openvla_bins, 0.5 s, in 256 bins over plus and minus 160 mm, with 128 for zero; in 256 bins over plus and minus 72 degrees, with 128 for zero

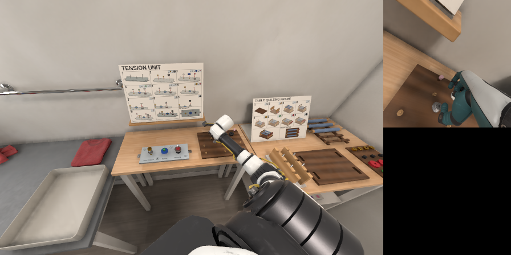R 160 52 875, -2 74 67, 5 -67 74, 23, tips 16 20 107, 17 73 108, 6 44 74, -10 40 66, -22 39 60. Base. Head -37 41. Camera 1483, 1 -74 -67

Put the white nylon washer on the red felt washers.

169 126 161 128 137 136 62 128 128 128 128 128 128 128 128 128 128 128 128 128 128 128 128 128 128 128 128
